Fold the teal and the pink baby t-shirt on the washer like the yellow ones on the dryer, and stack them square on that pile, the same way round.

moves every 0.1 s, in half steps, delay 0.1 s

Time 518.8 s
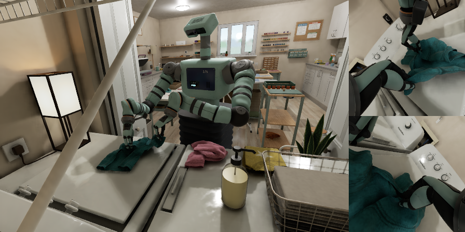C520 R442605426499600498494498400000t512529606i518540605m506542606e451584519 L478597432493600499573506568000t513468606i519458606m505460607e567570423

hold
R503498500
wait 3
Rt502518492i499493496m498498497
Rt501501498i500510501m499510500
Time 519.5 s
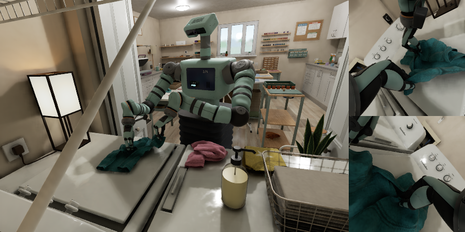C520 R442606425499600498496498400000t512529605i518540605m506542606e451584519 L478597432493600499573506568000t513468606i519458606m505460607e567570423

Rt501488499i500521500m499519500
Rt501484500i499519500m499516500
Ri499516499m499513499
Ri500506500m499506500
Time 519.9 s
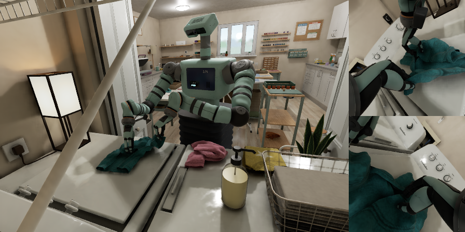C520 R442606425499600498496498400028t513519605i518560605m504559605e451584519 L478597432493600499573506568000t513468606i519458606m505460607e567570423

Rt500498500
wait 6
R503496503
R503492503
R502486501
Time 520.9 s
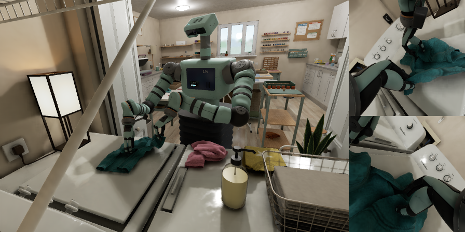C520 R442606426499600498496498400036t513515604i518563605m503564605e451584519 L478597432493600499573506568000t513468606i519458606m505460607e567570423

R502484501
R502484501
R502484501
R502486501
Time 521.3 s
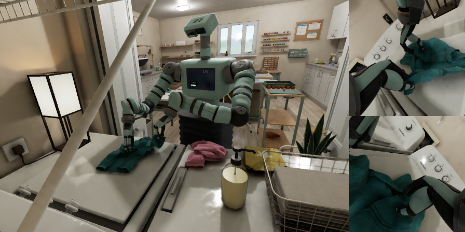C520 R442603425499600498496498400036t513515604i518563605m503564605e451583518 L478597432493600499573506568000t513468606i519458606m505460607e567570423

hold
hold
R503496503
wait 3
R503494503500494500500t500498500i500502500m500502500 L503496503500498500500
